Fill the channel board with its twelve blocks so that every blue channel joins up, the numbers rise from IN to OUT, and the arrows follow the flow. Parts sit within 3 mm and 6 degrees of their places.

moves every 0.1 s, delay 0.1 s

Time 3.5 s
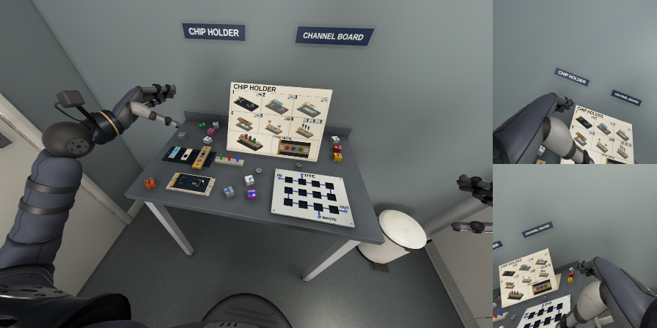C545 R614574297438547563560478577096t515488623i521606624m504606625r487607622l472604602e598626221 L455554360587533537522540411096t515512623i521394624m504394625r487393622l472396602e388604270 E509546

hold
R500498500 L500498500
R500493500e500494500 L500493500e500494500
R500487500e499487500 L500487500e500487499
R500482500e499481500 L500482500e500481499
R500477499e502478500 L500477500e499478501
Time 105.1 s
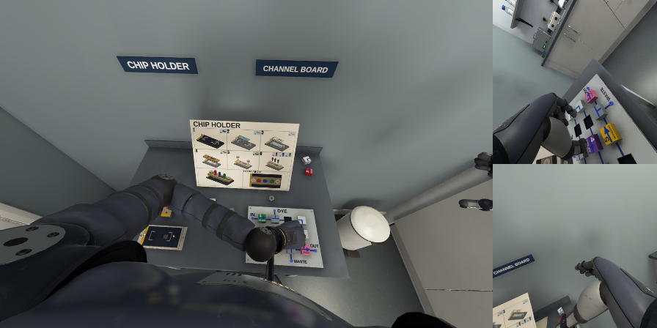C554 R617572293441547566564478573096t515488623i521606624m504606625r487607622l472604602e597624218 L535654287499594534400501496028t515483624i515423625m507456574r490459566l478461559e441610308 E512554

L450500516499493500500e446483495
L449501515499494500500e445481491
L449500513499494500500e446478487
L449500511499493500500e448474483
L448500510500493500500e450471479
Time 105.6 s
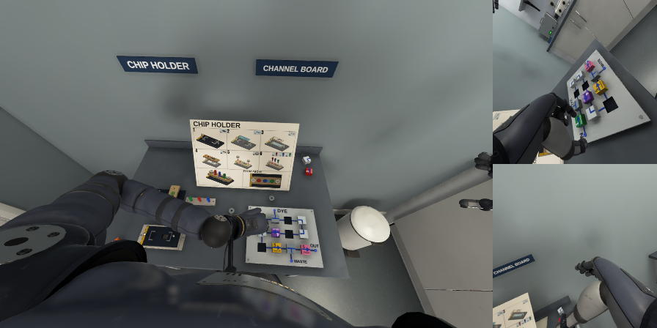C554 R617572293441547566564478573096t515488623i521606624m504606625r487607622l472604602e597624218 L508653296496595532401501484028t515483624i515423625m507456574r490460566l478461560e410600305 E512554

L448501508500493500500e451468476
L448501506499494500500
L448500506499494501500
L448500504500493501500
L448500502500493500500
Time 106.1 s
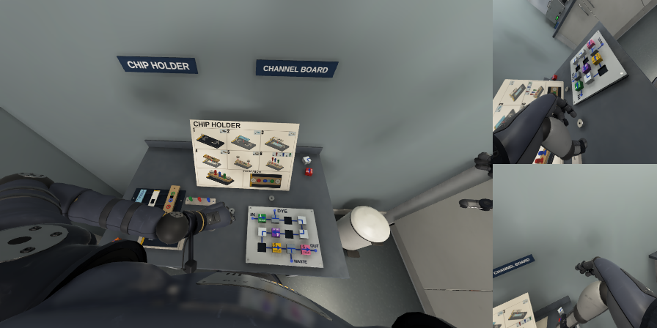C554 R617572293441547566564478573096t515488623i521606624m504606625r487607622l472604602e597624218 L479653300492595530404501472028t515483624i515423625m507456574r490460566l478461560e384581291 E512554

L448500500499493500500
L447500499499493500500
L447500497500493500500
L448501496500494500500
L448501494500494500500
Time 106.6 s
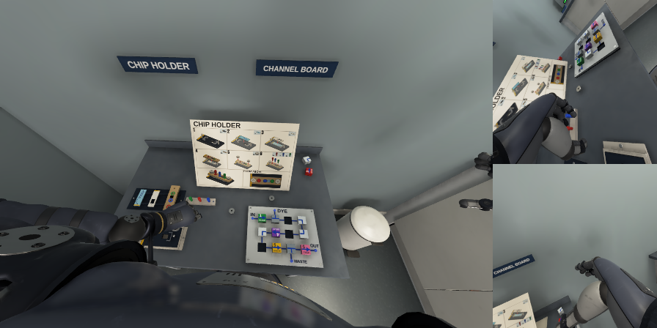C554 R617572293441547566564478573096t515488623i521606624m504606625r487607622l472604602e597624218 L450653300488595528409501459028t515483624i515423625m507456574r490460566l478461560e370557273 E512554

L448500493500493500500
L448500491500493500500e498470472
L449500490500493501500e499474471
L449500488500493501500e501478474
L450500485499493500500
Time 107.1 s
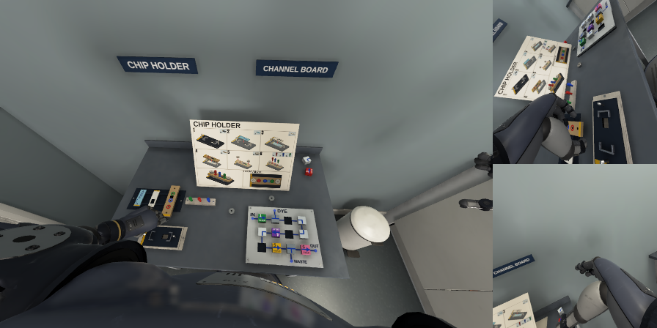C554 R617572293441547566564478573096t515488623i521606624m504606625r487607622l472604602e597624218 L421654296485595527414501448028t515483624i515423625m507456574r490460566l478461560e368539258 E512554

L451501484499494500500
L451502483500494500500
L454505484500493500500
L461508486500493500500
L471512489500494500500
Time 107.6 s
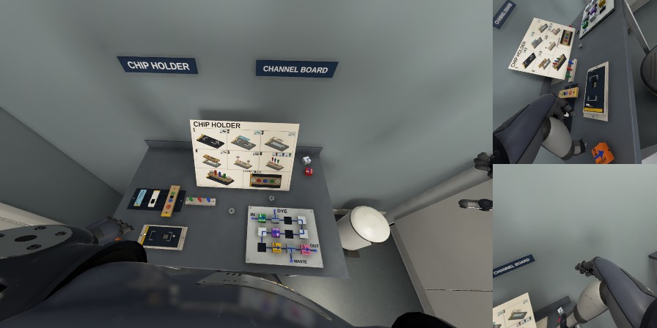C554 R617572293441547566564478573096t515488623i521606624m504606625r487607622l472604602e596624218 L394655287481595524422500438028t515483624i515423625m507456574r490460566l478461560e369531253 E512554

L482514493
L492513497500498501500
L498509500
L500505500
hold
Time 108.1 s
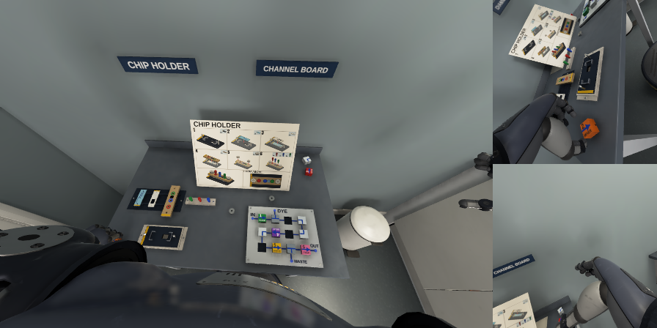C554 R617572293441547566564478573096t515488623i521606624m504606625r487607622l472604602e597624218 L385661284479595523426500433028t515483624i515423625m507456574r490460566l478461560e369536256 E512554

hold
hold
L499505501501501500500
L499512502501502500500
L499515502500503500500
L499514501t500496500i500504500
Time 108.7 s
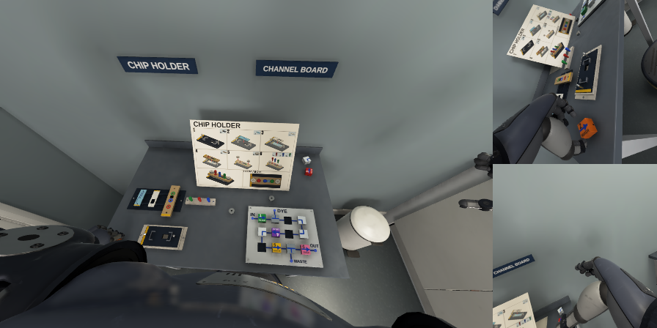C554 R617572293441547566564478573096t515488623i521606624m504606625r487607622l472604602e596624218 L385664284480595524425500434028t515483624i515423625m507456574r490460566l478461560e368539259 E512554

L499510500t500495500i500505500
L500506500i500505500
L500503500t500496500i500505500
Lt500497500i500505500
Lt500497500i500505500
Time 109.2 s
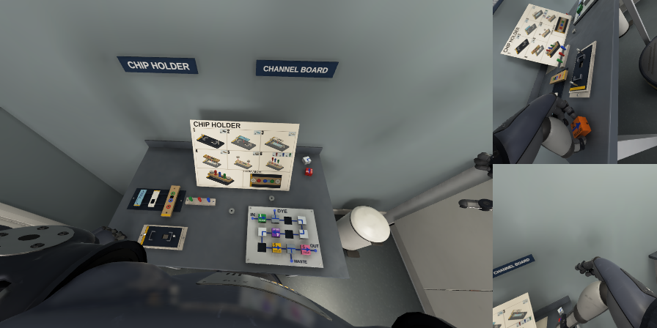C554 R617572293441547566564478573096t515488623i521606624m504606625r487607622l472604602e597624218 L384669285480595524424500435021t515478624i515429625m507456574r490460566l478461560e368544262 E512554

Lt500496500i500505500
Lt500496500i500505500
L500498500t500499500i500502500
L500490500t500492498i501509497m500500499r500500499l500500499
L501481501t501484496i502517495m500500497r500500497l501500497
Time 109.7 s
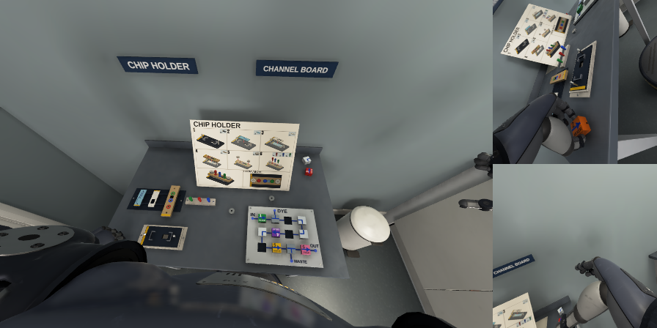C554 R617572293441547566564478573096t515488623i521606624m504606625r487607622l472604602e597624218 L384668285480595524424500435016t515476625i515433626m507456574r490460566l478461560e368544262 E512554

L508473507499499500500t502479494i503521493
L518469515499497500500t502479494m500500497r500500497
L528475526499495500500t502477493i504520493m500500497r500500497l501500498
L535485533499494500500m500500497l500500498
L537493534499494499500m500500497r500500497l500500498
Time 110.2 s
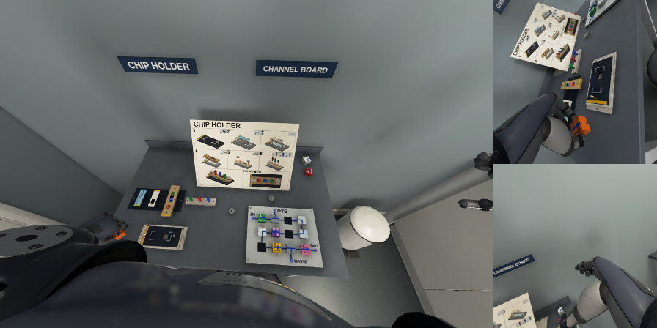C554 R617572293441547566564478573096t515488623i521606624m504606625r487607622l472604602e596624219 L393655293478595521427499431014t515474624i516435625m507456570r490460562l479460556e369532254 E512554

L535497531499494499500t502478494i502521493m500500497r500500497l500500498e499512519
L537499530499494500500e500514531
L541500530498493500500m500500497r500499497l500499498e500520530
L545500530498492500500
L546500528499493500500m500500497l500499498
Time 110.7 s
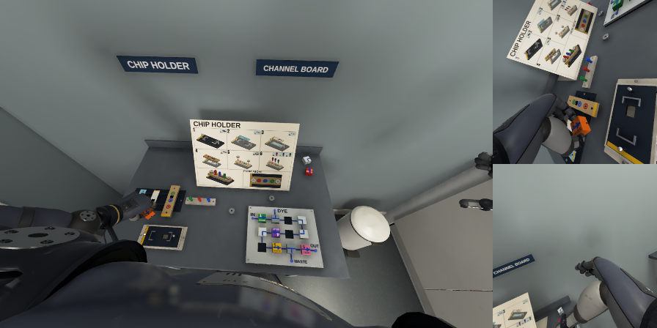C554 R617572293441547566564478573096t515488623i521606624m504606625r487607622l472604602e597624218 L415653310477596516436498423013t515474624i515435626m507456565r490460558l479460553e369539263 E512554

L547500525499493500500
L548500523498493500500m500499498r500499499l500499499
L549500520498493500500
L551500518499493500500
L552499516499493500500r499498499
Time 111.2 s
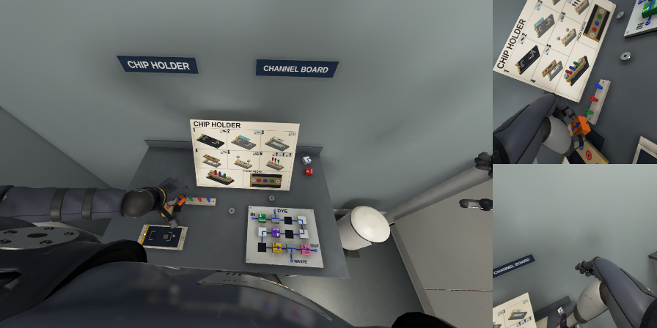C554 R617572293441547566564478573096t515488623i521606624m504606625r487607622l472604602e597624218 L442654323475596510447495415014t515474624i515435626m507455562r490459556l478459551e372562276 E512554

L552499513499493500500e531549533
L553500510499493499500e537546533
L553500507499493499500e543544531
L553500504499493500500e547542528
L554500501499493500500e552539525
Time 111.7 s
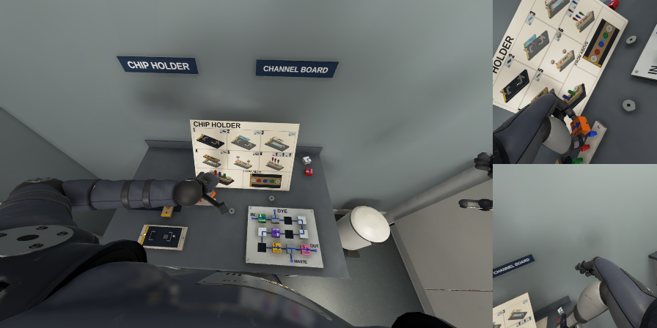C554 R617572293441547566564478573096t515488623i521606624m504606625r487607622l472604602e597624218 L471654328476597504459493409014t515474624i515435626m507455562r490457556l478458551e390589293 E512554

L554500497499493499500e555535521
L554499494499493499500e556530517
L553500491498493499500e558523516
L553500489499493499500e559518513
L552499487499493499500e559517507
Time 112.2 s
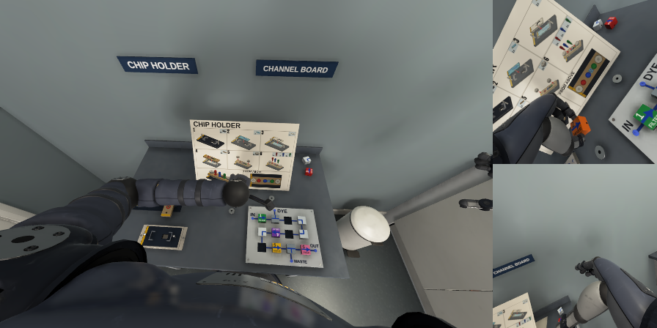C554 R617572293441547566564478573096t515488623i521606624m504606625r487607622l472604602e597624218 L500654325476597498471491405014t515474624i515435626m507455562r490457556l478458551e420607304 E512554

L551499485499493499500e558516500
L550500482499493499500e557514495
L549501479499494499500e556511492
L548502477499494499500e554508488
L547504477499493499500e552506484
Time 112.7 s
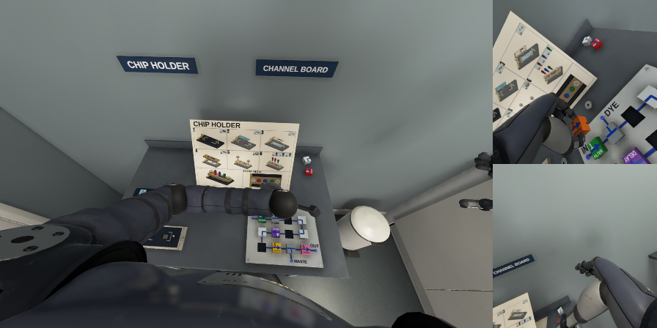C554 R617572293441547566564478573096t515488623i521606624m504606625r487607622l472604602e597624218 L528654315478597493484489402014t515474624i515435626m507455562r490457556l478458551e451614304 E512554

L542508479499493499500e545500488
L534513482499494499500e536494496
L522515489499496499500e522491502
L509516496e510492505
L502513499500499499500e502495505
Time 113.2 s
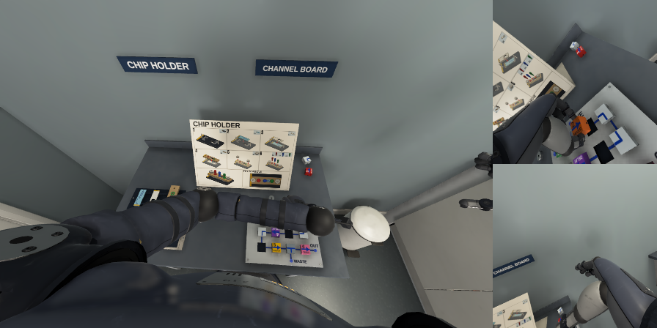C554 R617572293441547566564478573096t515488623i521606624m504606625r487607622l472604602e596624218 L546660305480597489494488401014t515474624i515435626m507455562r490457556l478458551e473614299 E512554

L499508500
hold
hold
L500500500
hold
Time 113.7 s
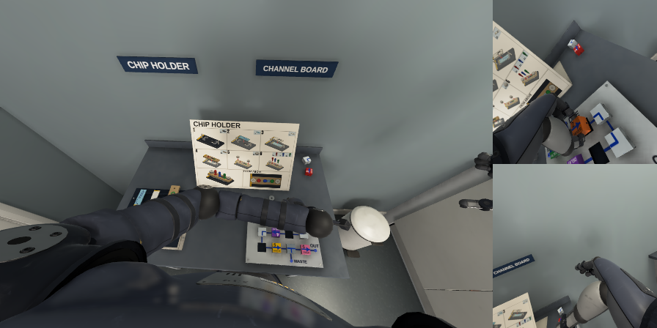C554 R617572293441547566564478573096t515488623i521606624m504606625r487607622l472604602e597624218 L546663305481598489495488401014t515474624i515435626m507455562r490457556l478458551e474612300 E512554

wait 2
L499502499499501499500t503479493
L499505499498503499500
L499505500499502499500
L498503501
L498502502
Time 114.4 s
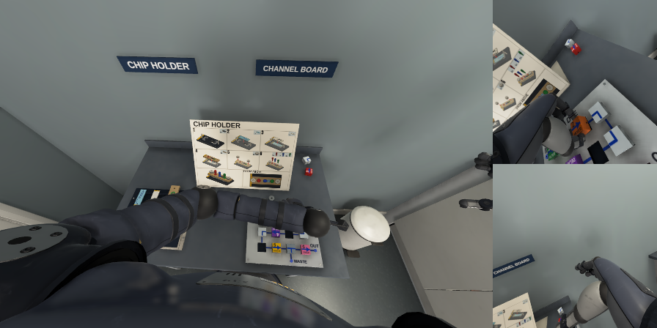C554 R617572293441547566564478573096t515488623i521606624m504606625r487607622l472604602e597624218 L546665305482598488492486401014t516474624i515435626m507455562r490457556l478458551e473613300 E512554

L498502502
L499502502501500501500
L500502500503500502500
L501502498505500505500
L503503497507500507500
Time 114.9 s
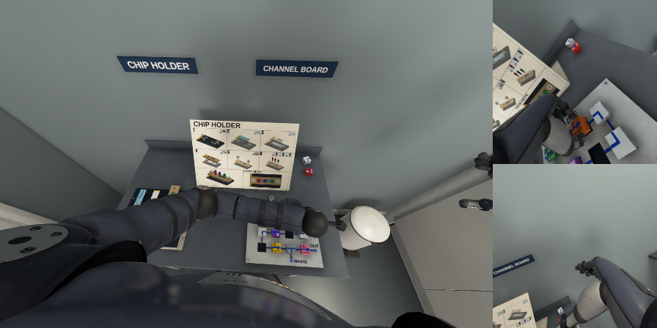C554 R617572293441547566564478573096t515488623i521606624m504606625r487607622l472604602e597624218 L545666306480598490492488401014t516474624i515435626m507455562r490457556l478458551e473613300 E512554

L504503497508500507500
L503503497507500506500t501484496i502516495
L501503498504500503500t501495499i501506499e507502492
L500502499t500501500i500499500
Lt501502500i501498500
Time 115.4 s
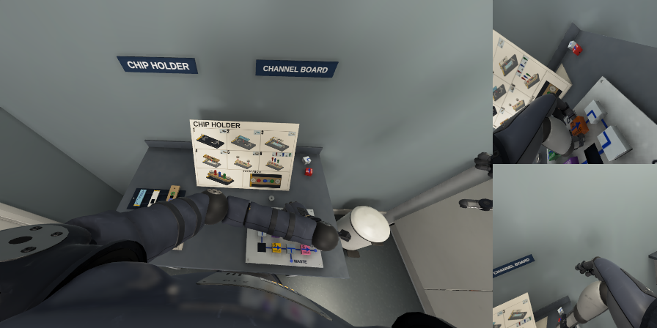C554 R617572293441547566564478573096t515488623i521606624m504606625r487607622l472604602e596624218 L546668305470595501493499400015t515474624i515435626m507455562r490457556l478458551e480613296 E512554

Lt500503500i500497500
Lt500504500i500496500
Lt500504500i500493500m500501505r500502504l501502502
Lt500502500i500492500m500502507r500501504l501502505
L500501500i500492500m500501508r500502507l500501504
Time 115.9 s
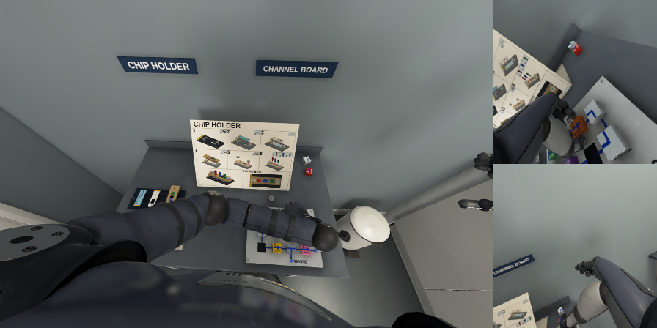C554 R617572293441547566564478573096t515488623i521606624m504606625r487607622l472604602e596624218 L546668305470595502493500400021t515479624i515431625m507455563r490458556l478459551e480613296 E512554

Lm499500506l500501503
Ri499500500m500496500 Lm499500505r500500503l500500502
Ri497500500m500476497r500484501l500495502 Lr500500502
Ri496500500m501449480r500456492l502471507 Lt500499500m500500502r500500502l501500502
Ri495500500m502445456r502438465l506442491 Li500499501r500500502
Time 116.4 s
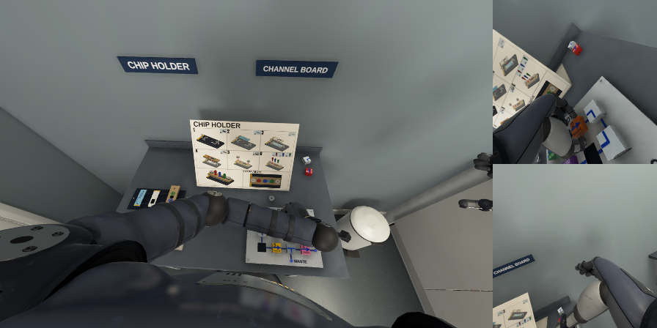C554 R617572293441547566564478573096t515488623i520606624m504599625r487604622l472603603e596624218 L546668305470595502493499400024t515480624i515425625m506457573r490459563l478460557e480613296 E512554

Rm502465456r503451448l507441464 Lr500500502l500500502
Rm501487472r503477457l505466455 Li500500501l500500502
Rr501496479l501493467
Rm500499495l500501486 Li500501500
Rr500501496l501500495
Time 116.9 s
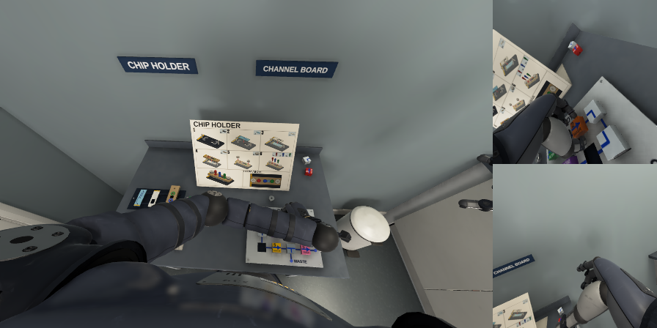C554 R617572293441547566564478573072t515488623i515605624m506544578r490539571l478539565e596624218 L546668305470596502493500400023t515479624i515425626m506457574r490459566l478461559e480613296 E512554

Rl500499497
R498502504499501500500t500508502i500486502 L499497500
R495507511498502500500t500512502i500483502r500500499l500500499 L499488500i501501499
R491513519497503500500t500511501i500485501 L498475502499502500500
R487518528495505500500t500511500i500489500 L496464504498506500500i500501500
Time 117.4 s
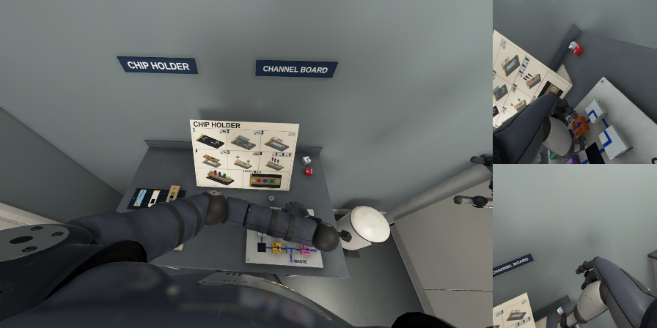C554 R616573295442548566565479573060t515494625i515594626m506544574r490540567l478539560e596624219 L546665305470595502493499400023t515479624i515426626m506457574r490459566l478461560e479613297 E512554

R484522535493506499500t500509500i500489500 L490459509496510500500t500510500i499491500
R482525538493506499500t500510500i500490500 L481460517495514501500t500517500i499484500e475484531
R481527540493507500500t500510500i500496500 L472467526495517501500e463482534
R481528541494508500500t500509500i500497500 L467477532495518500500i500492500e452482530
R481527541494508499500t500500499i500495500 L462487532494517500500e444483524
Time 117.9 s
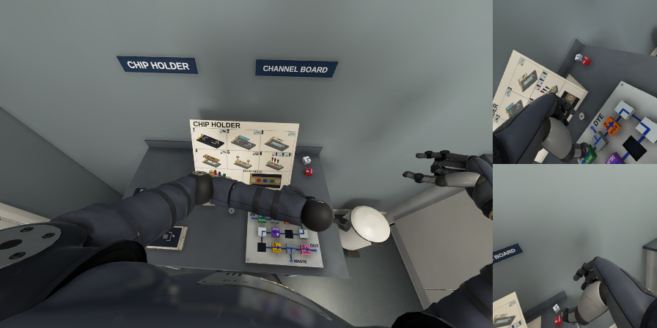C554 R608586314449556565573487568037t515510625i515578626m506544574r490540567l479539559e590627224 L538645312470595502472493404043t515493624i515413625m506457574r490459566l478461560e468606310 E512554

R481528540494507499500t500509499i501485498m500500498r500500498l500500498 L458495530494517501500e440484518
R481529539494507499500t500503500i500500499m500499500r500500499l500500501 L454498524495517500500e436484511
R482530538494508500500i500504500l500500501e488502517 L451499514495517500500e433483503
R482530538494508499500i499508501m500500501r500500501l500500501e499498512 L449500503494517500500
R483531537495508499500e500498514 L449500492494517500500
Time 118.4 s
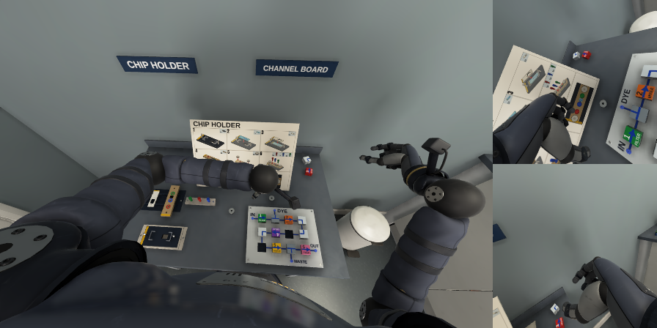C554 R599602336458564565581494558026t515517624i516574625m506543574r490540565l479539560e581630234 L515642326470595502443484420047t515496624i515411625m506456574r490459566l478461560e435596318 E512554

R484532536495508499500e500498516 L452500481494517501500
R484533536495509500500e501497519 L455501473494517501500
R485534536495509500500e499496521 L460501471495517500500
R485536534495508499500e498496522 L465500473495517500500
R485537533496508499500e498495522 L472500479495515501500
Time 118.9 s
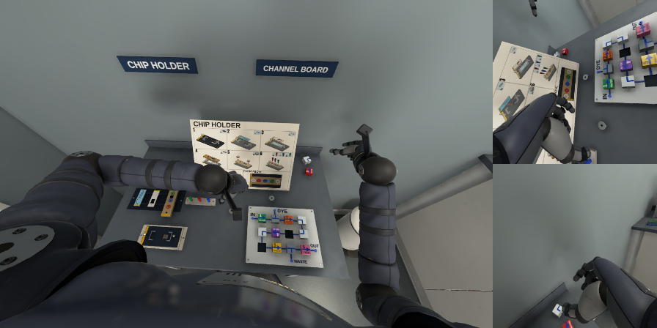C554 R590620357469570564589498545029t515517625i515577626m506544574r490540566l479539560e582628244 L489642316471596502420477445047t515496624i515411625m506456574r490459566l478461560e403586310 E512554

R486539531496509499500e502492523 L480500485496510501500
R487541529496509500500e501492523 L488500491497506500500
R489543526497508500500e501491523
R491542520498506500500e504491520 L499500499
R495539514e503493514
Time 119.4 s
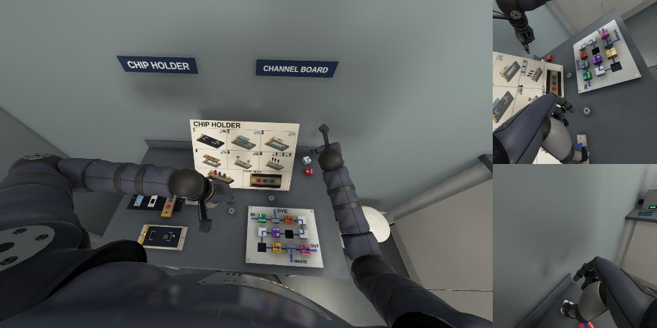C554 R582643373479575563595500531029t515517625i515577626m506544574r490540566l479539560e582624257 L479642309470596502412473461047t515496624i515411625m506456574r490459566l478461560e392580303 E512554

R497533508499501500500e504495509
R498525503e504496505
R500516501e502498502
R500509500
R500504499
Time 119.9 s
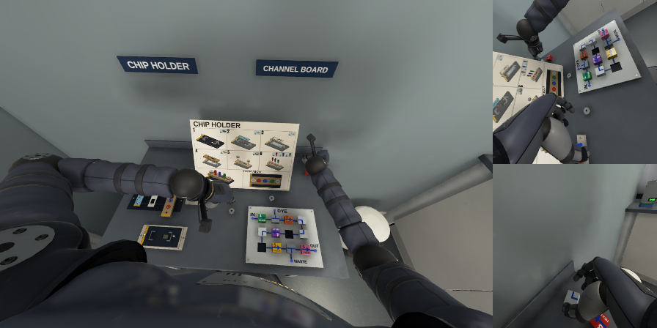C554 R581659378481576562596500528029t515517625i515577626m506544574r490540566l479539560e583621262 L479642309470595501412473461047t515496624i515411625m506456574r490459566l478461560e392580303 E512554

R500502499
hold
hold
hold
R500507501
R500514502
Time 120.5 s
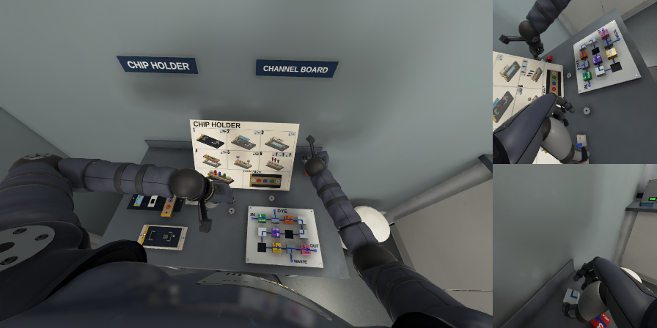C554 R581660378481576562596500528029t515517625i515577626m506544574r490540566l479539560e583622262 L479642309470595501412473461047t515496624i515411625m506456574r490459566l478461560e392580303 E512554

R500518503
R500517503t500506500i500495500
R500512501t500507500
R500506500i500494500 L500500500
R500502500t500505500i500494500
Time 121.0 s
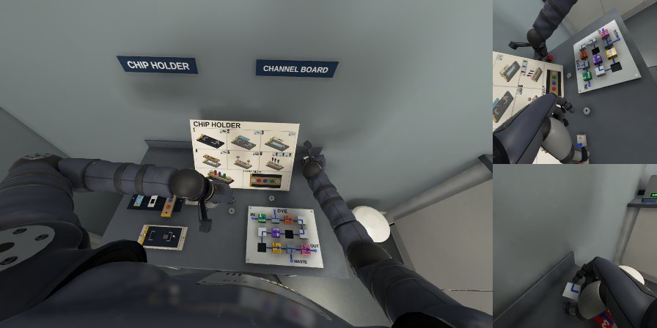C554 R581668379481576562596500529022t515522625i515573626m506544574r490540566l479539560e581622263 L479642309470595501412473461047t515496624i515411625m506456574r490459566l478461560e392580303 E512554

Rt500505500i500494500
R500500500t500505500i500494500
Rt500505500i500494500
Rt500505498i501494498
R500499500t501513496i502486496m500500497r500500497l500501498
R500491500t502521493i503479493l501500497
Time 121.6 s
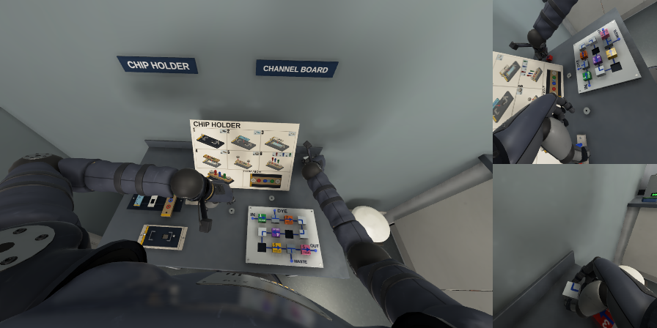C554 R581669379481576562596500529014t515526625i515568626m506544574r490540566l479539560e580622263 L479642309470595501412473461047t515496624i515411625m506456574r490459566l478461560e392580303 E512554

R500481499500499500500t502522493m500500497r500500497l501500497
R496472492501496500500t502522493i503479493m500500497r500500497l501501497e514501490
R490468482501493501500m500500497r500500497l501500498e520502481
R483475470501489501500m500500497r500500497l500500498
R477485461501485502500m500500497r500500497l500500498
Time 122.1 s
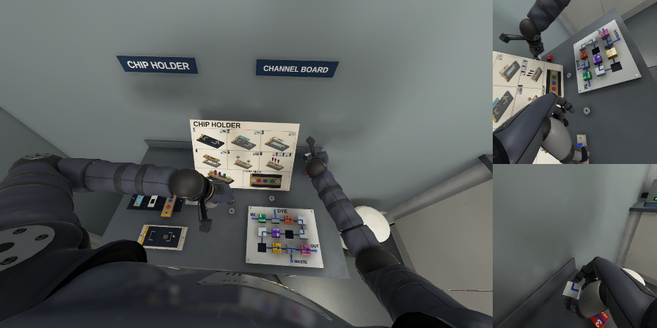C554 R579658375478576561594501534013t515527624i516567625m506544569r491540561l479540555e586622258 L479642309470596501412473461047t515496624i515411625m506456574r490459566l478461560e392580303 E512554

R474494456501484502500
R474498455501484502500m500500497r499501497l500501498e523500461
R473500455500484502500e524496463
R473500456500484502500m500500497l500501498e522494465
R473501456501484503500e520492467
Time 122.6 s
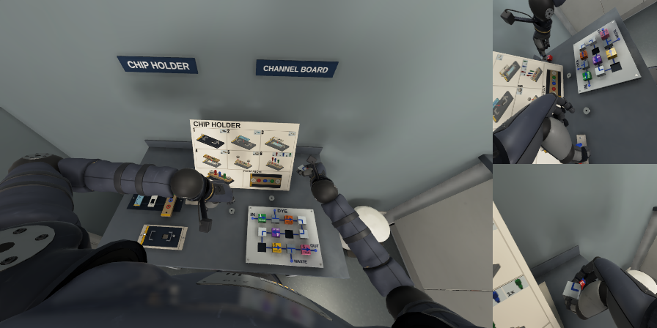C554 R564653352459574553581502559013t515528624i516567625m506544565r490540558l479541553e597623238 L479642309470596501412473461047t515496624i515411625m506456574r490459566l478461560e392580303 E512554

R474501456501484503500m500501498r500501499l500501499
R473501456500484502500
R473500456500484502500
R473500456500484502500r500502499e519485479
R473500457500484503500
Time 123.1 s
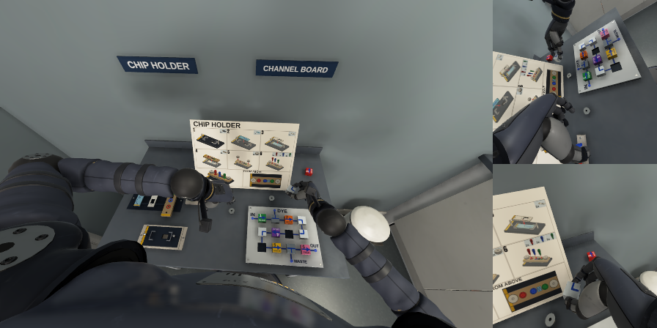C554 R549653327442572539560504580013t515528624i516567625m506545563r490541556l478542551e606618221 L479642309470595501412473461047t515496624i515411625m506456574r490459566l478461560e392580303 E512554

R474500457499484503500
R473501456499484502500
R473501457500484502500
R473501457500484502500
R473502457499484502500
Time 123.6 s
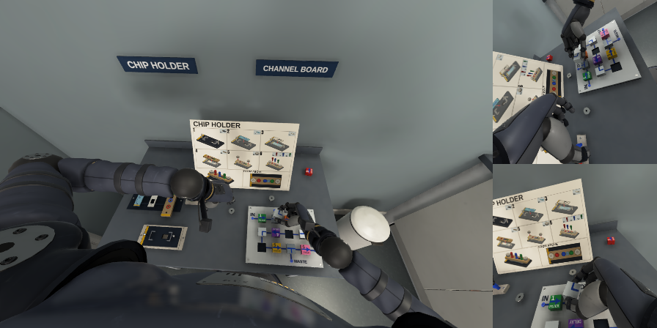C554 R533654303431569520534507594013t515528624i516567625m506545563r490543556l478542551e613611212 L479642309470595501412473461047t515496624i515411625m506456574r490459566l478461560e392580303 E512554

R474506459499484502500e510490500
R478511467499485502500e508493505
R485517476499487502500e505497507
R492518486499492501500e502500507
R497516495499496501500e500502505
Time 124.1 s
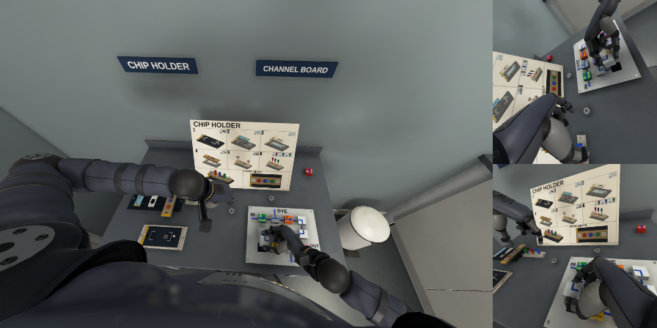C554 R520658282426567499506509599013t515528624i516567625m506545563r490543556l478542551e617608211 L479642309470595501412473461047t515496624i515411625m506456574r490459566l478461560e392580303 E512554

R499510500e499502503
R500506500e499501501
hold
hold
hold
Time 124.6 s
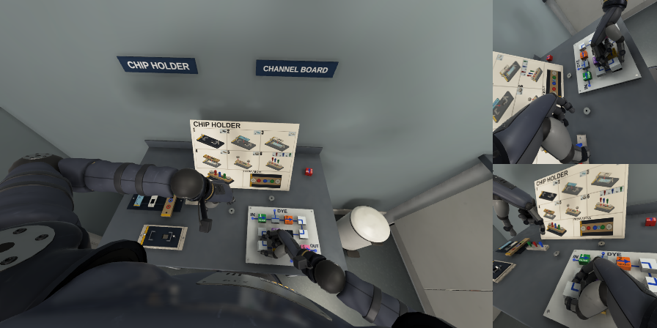C554 R519664281425566495502510600013t515528624i516567625m506545563r490543556l478542551e617608212 L479642309470595501412473461047t515496624i515411625m506456574r490459566l478461560e392580303 E512554

R501502500498503499500
R501505499497505499500
R500505499
R501504500499501500500
R502505501
R503505501
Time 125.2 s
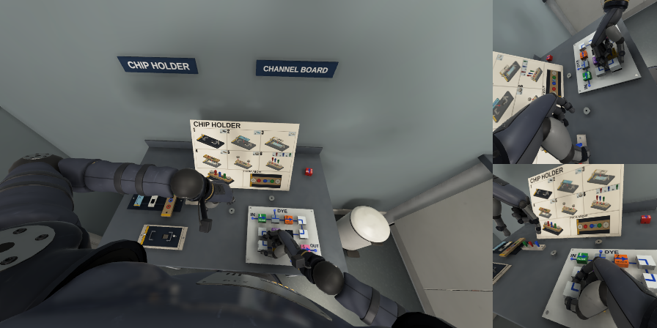C554 R520665281426567497507512599013t515528624i516567625m506545563r490543556l478542551e615609211 L479642309470596501412473461047t515496624i515411625m506456574r490459566l478461560e392580303 E512554

R502505501500500500500
R501506500502500498500
R499507498504500496500
R498507496506500494500
R498507496506500494500
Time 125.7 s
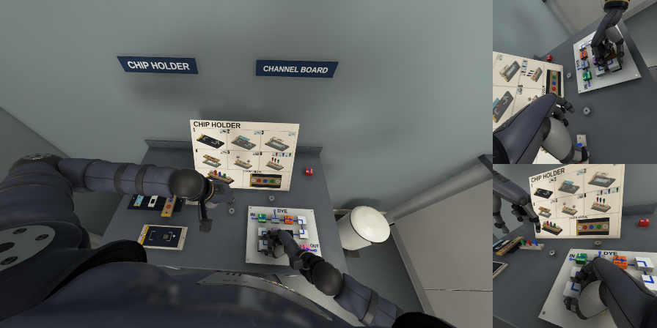C554 R520666282429570500507508599013t515528624i516567625m506545563r490543556l479542550e613610209 L479642309470595501412473461047t515496624i515411625m506456574r490459566l478461560e392580303 E512554

R498507497505500494500t502516496i502484495
R499507497t500505499i500494499
Rt500499500i500501500l500500499
R500506499500500500500t500499499i500503500
Rt500498500i500504500
